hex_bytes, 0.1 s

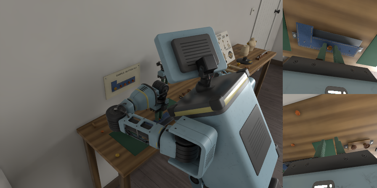R 160 727 1266, 0 100 0, 71 0 71, 30. L 97 774 954, -1 100 -1, 71 1 70, 22. Base. Camera 1623, 0 53 85, 100 1 0

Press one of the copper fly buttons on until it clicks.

800800800800800800B937FF7FE7EC800800800B92800800800
